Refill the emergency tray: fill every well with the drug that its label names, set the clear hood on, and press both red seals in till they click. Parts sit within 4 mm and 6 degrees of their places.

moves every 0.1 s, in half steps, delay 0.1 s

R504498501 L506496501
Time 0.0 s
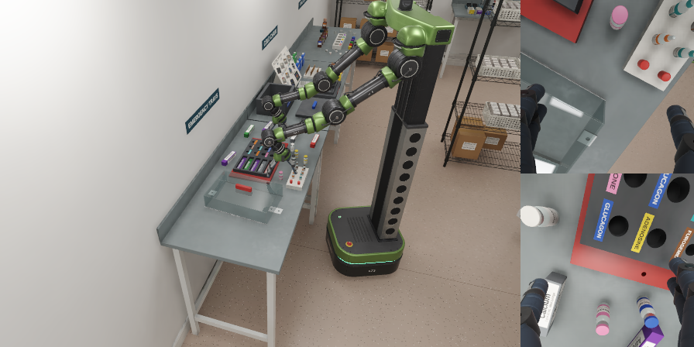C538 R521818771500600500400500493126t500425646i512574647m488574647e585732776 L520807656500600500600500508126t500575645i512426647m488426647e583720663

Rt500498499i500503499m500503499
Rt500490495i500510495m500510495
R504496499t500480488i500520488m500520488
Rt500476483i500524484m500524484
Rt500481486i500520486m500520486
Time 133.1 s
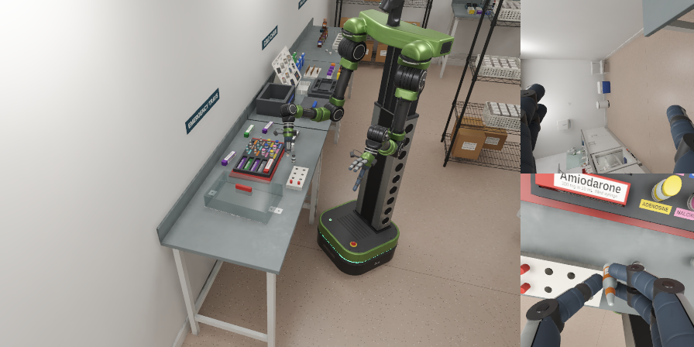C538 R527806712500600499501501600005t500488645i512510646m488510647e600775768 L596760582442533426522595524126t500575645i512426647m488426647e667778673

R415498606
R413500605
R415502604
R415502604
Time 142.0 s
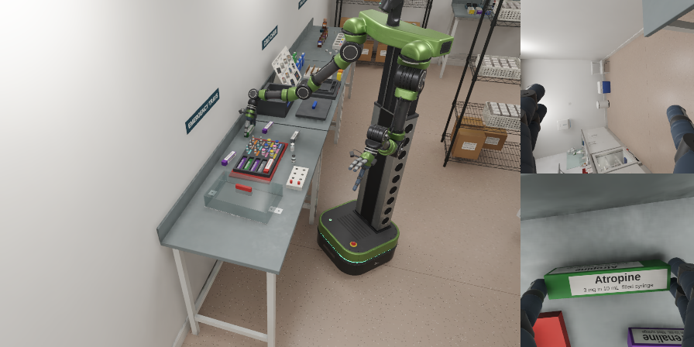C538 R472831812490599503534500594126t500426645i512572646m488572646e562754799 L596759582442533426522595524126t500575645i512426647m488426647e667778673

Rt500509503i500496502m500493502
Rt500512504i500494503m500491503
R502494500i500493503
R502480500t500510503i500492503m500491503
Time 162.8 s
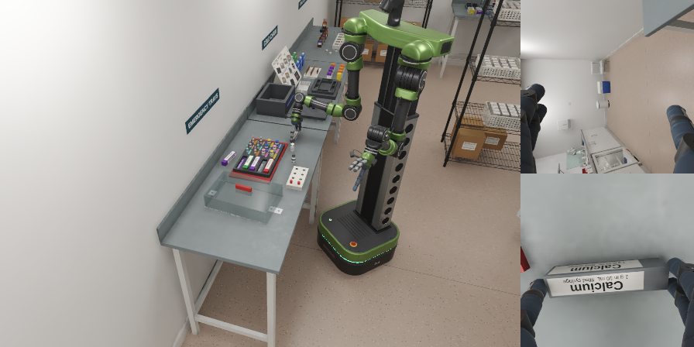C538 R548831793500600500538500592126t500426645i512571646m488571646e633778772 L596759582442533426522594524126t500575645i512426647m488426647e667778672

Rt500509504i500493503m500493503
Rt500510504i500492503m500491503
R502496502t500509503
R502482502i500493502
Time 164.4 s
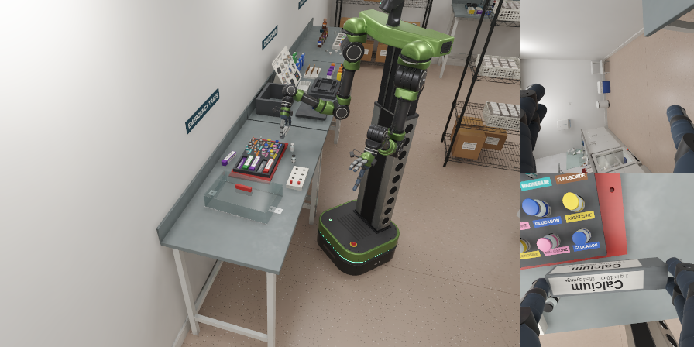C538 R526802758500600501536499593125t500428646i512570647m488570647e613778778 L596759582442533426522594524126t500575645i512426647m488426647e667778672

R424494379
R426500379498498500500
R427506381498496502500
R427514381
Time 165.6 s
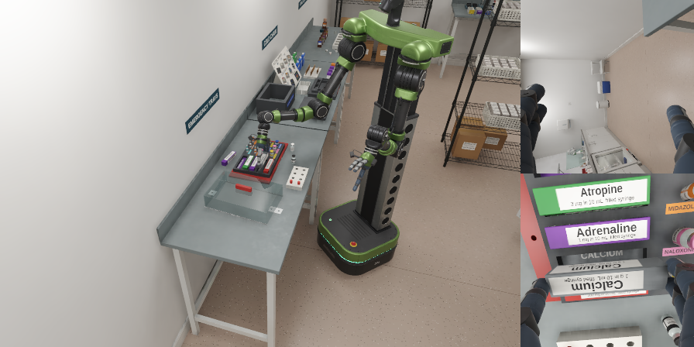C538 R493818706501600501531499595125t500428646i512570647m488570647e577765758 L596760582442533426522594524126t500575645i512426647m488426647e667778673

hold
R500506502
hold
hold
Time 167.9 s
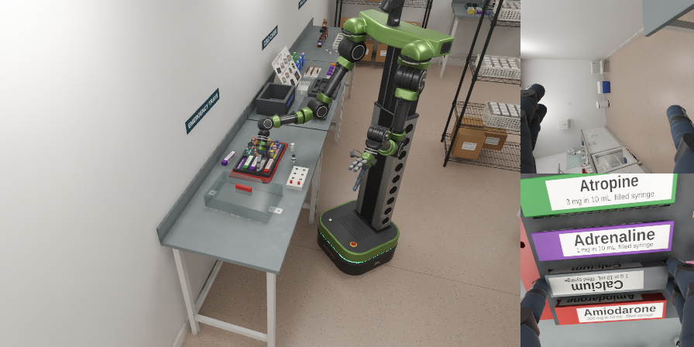C538 R493826705499600500530500595126t500427646i512571647m488571647e578765758 L596760582442533426522594524126t500575645i512426647m488426647e667778673

R502482502t500497499i500503499m500503499
R502466502t500496498i500504498m500504498
R502440502t500495497i500506497m500506497
R502416502m500506497
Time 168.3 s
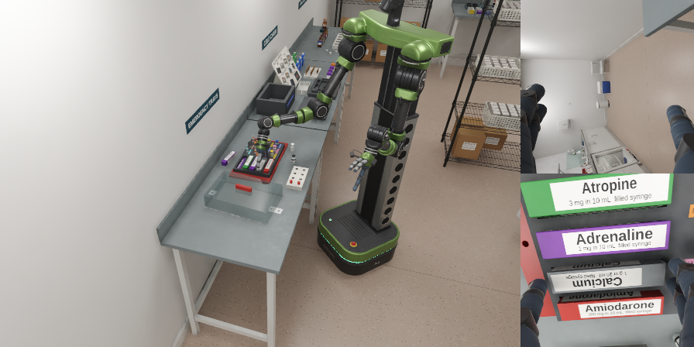C538 R493822705499600500530501595126t500423645i512574646m488574646e578765758 L596760582442533426522594524126t500575645i512426647m488426647e667778673

R502400502t500497498i500504498
R500396502
R500412502
R500432502
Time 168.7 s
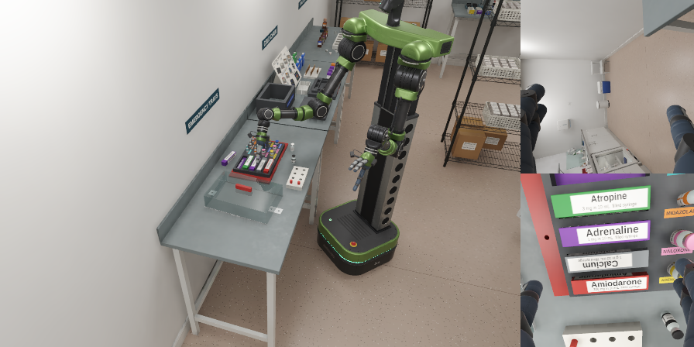C538 R493806705499600499530501595126t500420642i512578644m488579644e577764758 L596760582442533426522595524126t500575645i512426647m488426647e667778673

R502460502i500501500
hold
hold
hold
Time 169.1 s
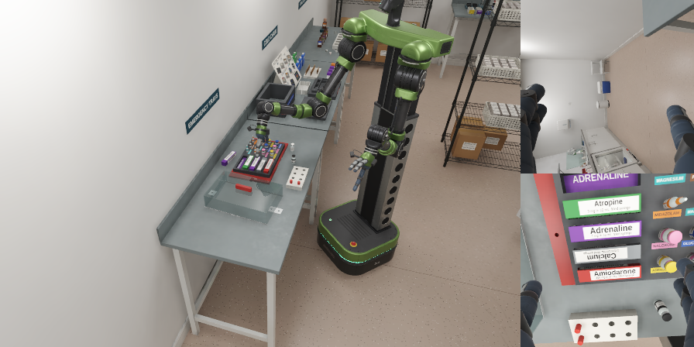C538 R493800706499600500530501595126t500420642i512580644m488579644e576764757 L596760582442533426522594524126t500575645i512426647m488426647e667778673

hold
B502502500
B510510500
B520520500
B530530500
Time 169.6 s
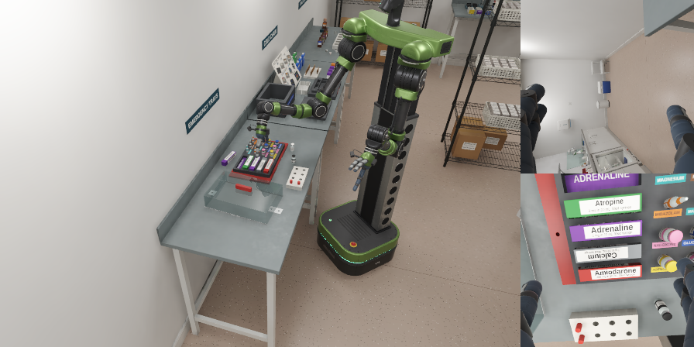C538 R492799704499600499530501595126t500420642i512580644m488579644e574764752 L596758580442532425522595523126t500575645i512426647m488426647e665778667

B538537500
B543541500
B544543499
B542541499
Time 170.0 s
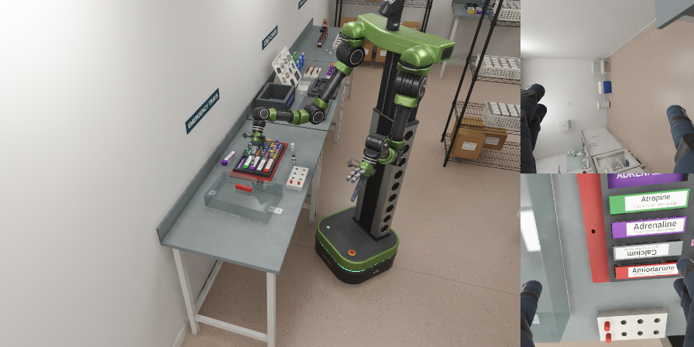C538 R484800680499600500530500595126t500420642i512580644m488579644e566763729 L588760556442533426522594524126t500575645i512426647m488426647e657778644

B537537499
B530530500
B521521500
B511511500
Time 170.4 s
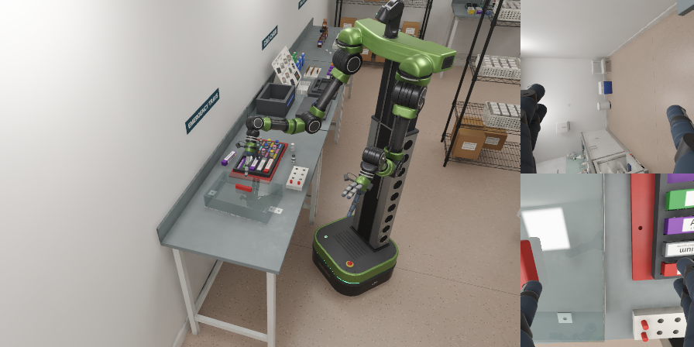C538 R478800660499600500531500595126t500420642i512580644m488579644e561764711 L581760536442533426522594524126t500575645i512426647m488426647e651778627

hold
hold
hold
hold
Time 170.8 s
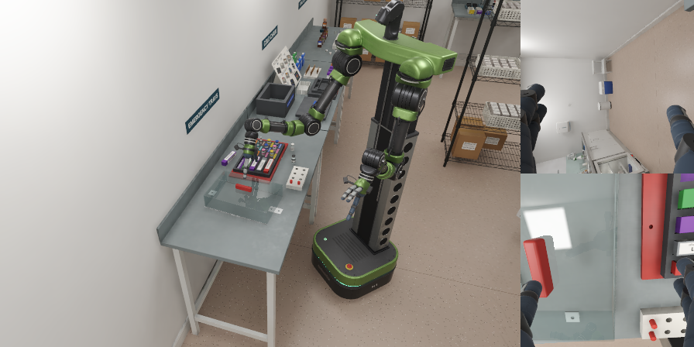C538 R477800659499600500531501595126t500420642i512580644m488579644e560764711 L581759536441532426522595524126t500575645i512426647m488426647e651778626

hold
hold
hold
hold
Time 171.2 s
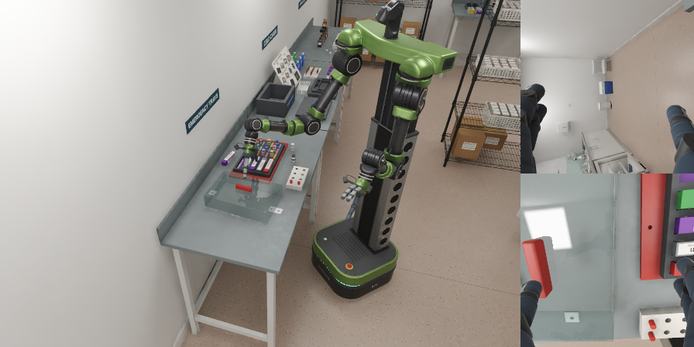C538 R477800658499600500531500595126t500420642i512580644m488579644e560764710 L580760534442533426522594524126t500575645i512426647m488426647e651778625

hold
hold
hold
hold
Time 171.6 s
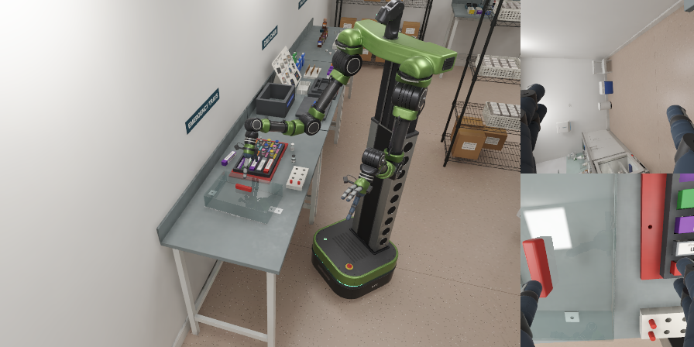C538 R477800659499600500531501595126t500420642i512580644m488579644e560764710 L580759535442533426522595524126t500575645i512426647m488426647e651778625

R497490509
R493480519500502502500
R482474546501504504500
R470476570503504506500
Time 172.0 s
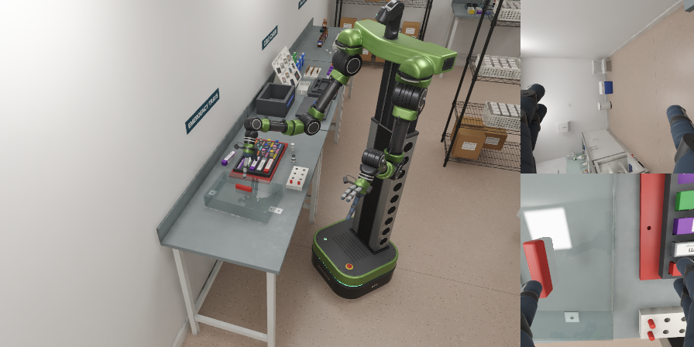C538 R476798660498600500531501595126t500420642i512580644m488579644e560764711 L580760535442533426522594524126t500575645i512426647m488426647e651778625

R458484595503506506500
R450488610503508508500
R447496617503508508500
R446502619504508510500
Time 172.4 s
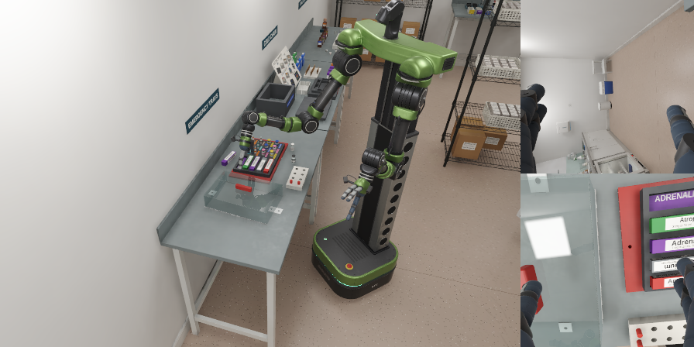C538 R469795676495600501535501594126t500420642i512580644m488579644e557763717 L580760535442533426522594524126t500575645i512426647m488426647e651778625

R446508619504508510500
R448512619504508510500
R447516617506508509500
R447522615506508509500
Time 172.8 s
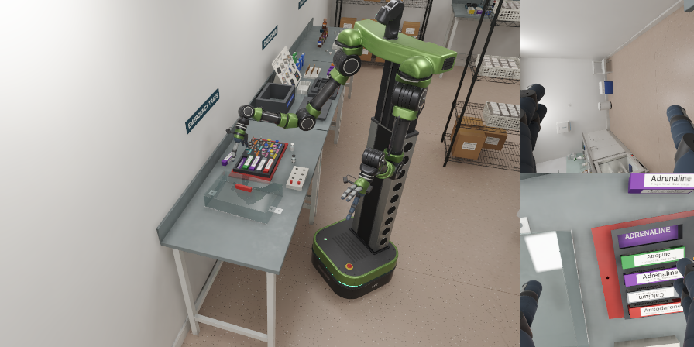C538 R459797696490599503539501592126t500420642i512580644m488579644e554762724 L580759535442533426522595524126t500575645i512426647m488426647e651778625

R447528615506508509500
R448536612505508507500
R452548608503508508500
R455558601503508508500
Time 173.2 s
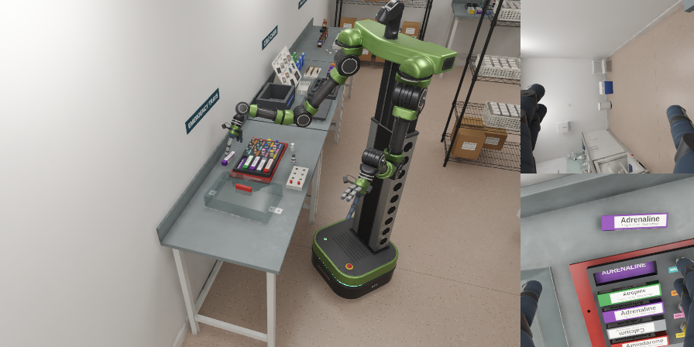C538 R450802716486599507543500590126t500420642i512580644m488579644e550760730 L580759535442533426522595524126t500575645i512426647m488426647e651778625

R464572585503506508500
R471576568503504506500
R483570542503502504500
R492556524503502504500
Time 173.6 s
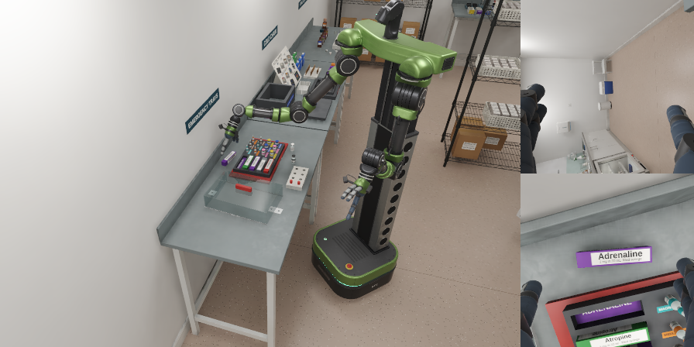C538 R443815730483598509546500589126t500420642i512580644m488579643e547757735 L580759535442533426522595524126t500575645i512426647m488426647e651778625

R499534508
hold
hold
R502498500
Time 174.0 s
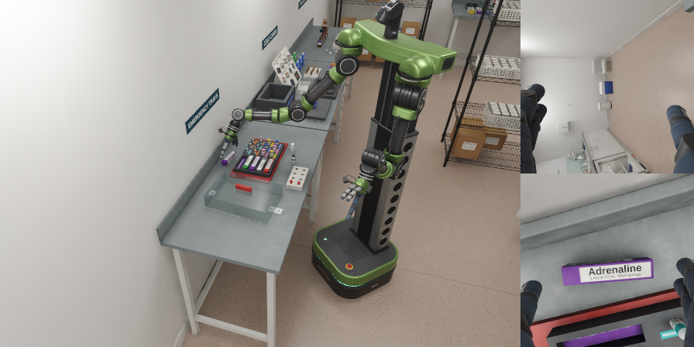C538 R442821732482598510547500588126t500420642i512580644m488579643e546757735 L580759535442533426522595524126t500575645i512426647m488426647e651778625

hold
hold
R502508498
R504520497
R504536497
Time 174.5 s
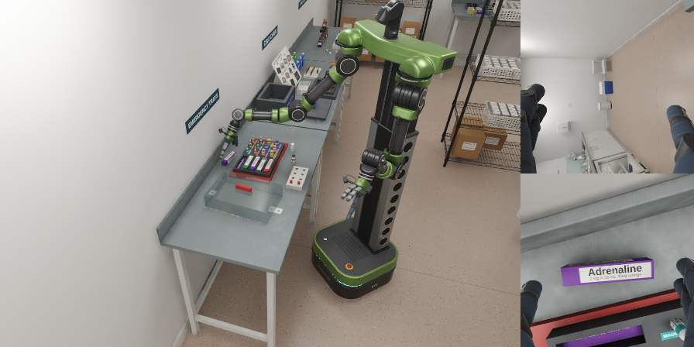C538 R442822732482598510547500588126t500420642i512580644m488579643e546757735 L580759535442533426522595524126t500575645i512426647m488426647e651778625

R504546499
R502544500
R502536500
R502520500
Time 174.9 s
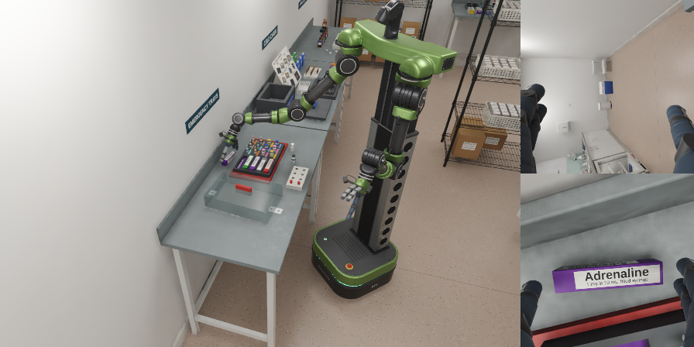C538 R442829731482598510547500588126t500420642i512580644m488579644e545755735 L580759535442533426522595524126t500575645i512426647m488426647e651778625

hold
hold
hold
hold
hold
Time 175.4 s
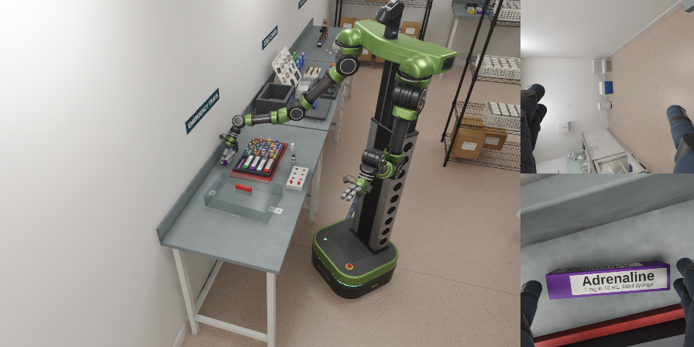C538 R442831731482598510547500588126t500420642i512580644m488579643e544755735 L580759535442533426522595524126t500575645i512426647m488426647e651778625

R502498500
R502498498
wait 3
Rt500501501i500494503m500497502
Rt500502502
Ri500494503m500496503
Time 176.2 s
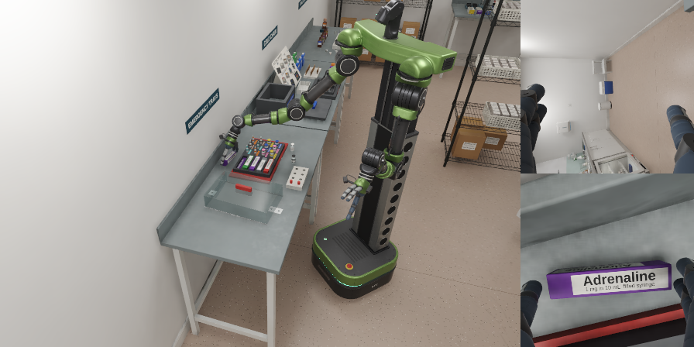C538 R442831731482598510547500588126t500420643i512577645m488578644e544755735 L580759535442533426522595524126t500575645i512426647m488426647e651778625

Rt500504502i500495501m500495502
Rt500506502i500495500m500494501
Rt500506502i500495500m500494501
Rt500504501i500495500m500495500
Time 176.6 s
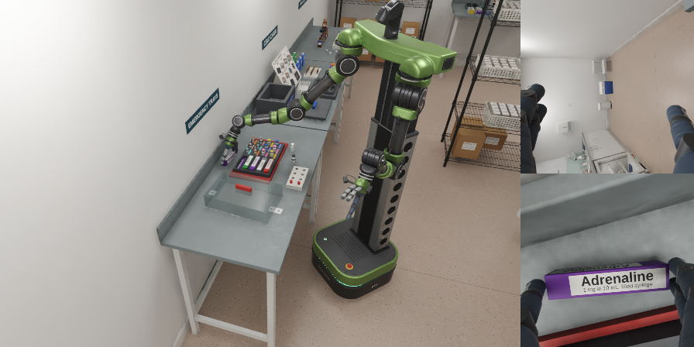C538 R442831731482598510547500588126t500425645i512571647m488572647e544755735 L580759535442533426522595524126t500575645i512426647m488426647e651778625

Ri500498501m500499501
Rt500506502i500496501m500497501
Rt500510503i500494502m500494502
R502494502t500511504i500491503m500492503
R504484501m500492502
R504468499t500510503i500490502m500491502
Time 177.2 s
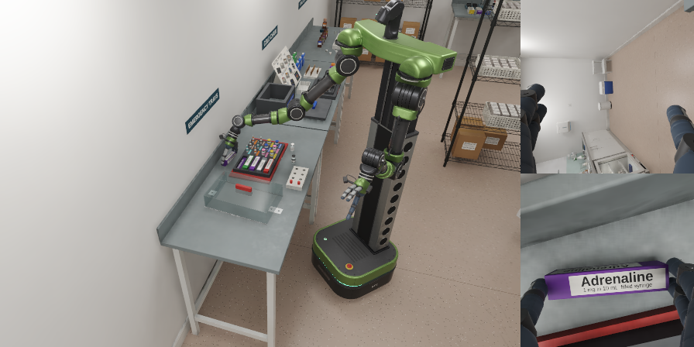C538 R442831731482598510547500588126t500428646i512570647m488571647e544755735 L580759535442533426522595524126t500575645i512426647m488426647e651778625

R508444497
R513422492500498500500i500491502m500492502
R532414476500492500500
R556418458500488500500
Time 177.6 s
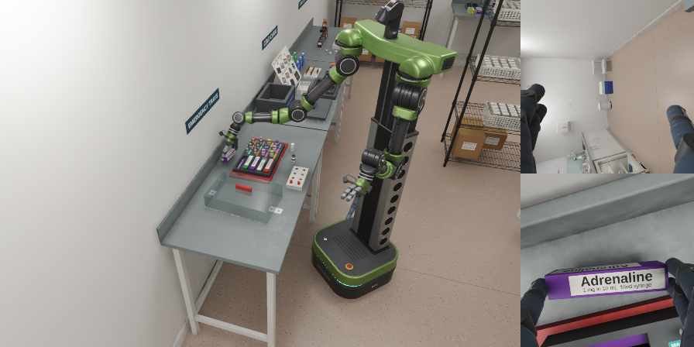C538 R443822730482598510546500589125t500427645i512569646m488569647e548758735 L580759535442533426522595524126t500575645i512426647m488426647e651778625

R577444442500482500500
R588472434500480500500
R584508437500480498500
R570534447500484498500
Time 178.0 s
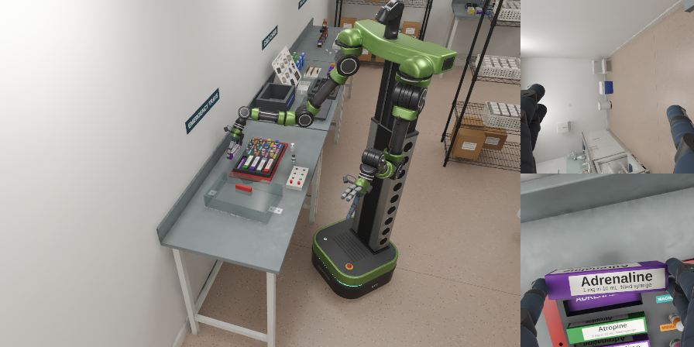C538 R455813721480598508537500593125t500428645i512569646m488569647e560767731 L580759535442533426522595524126t500575645i512426647m488426647e651778625

R547546465
R525544481500494500500
R511528492
hold
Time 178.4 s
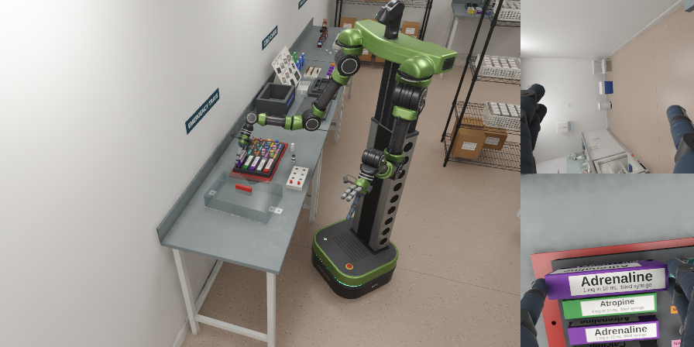C538 R463820715481598507531499595125t500428645i512569646m488569647e566769730 L580759535442533426522595524126t500575645i512426647m488426647e651778625

R504502499498500500500
hold
R502498502
hold
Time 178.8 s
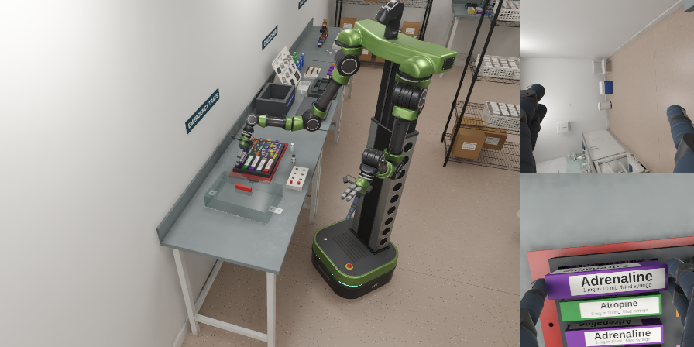C538 R463821715480598506531500595125t500428645i512569646m488569647e566769730 L580759535442533426522595524126t500575645i512426647m488426647e651778625

hold
hold
R500498502
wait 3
R502500502
R502502502500500498500
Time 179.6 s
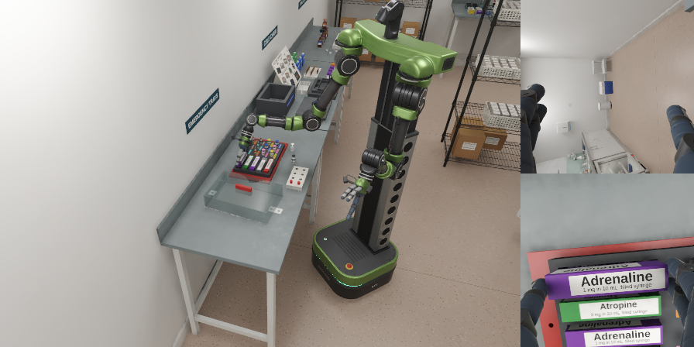C538 R463821715481598506531500595125t500428645i512569646m488569647e566769730 L580759535442533426522595524126t500575645i512426647m488426647e651778625

R505504503
R503506504
R503510504
R502512502
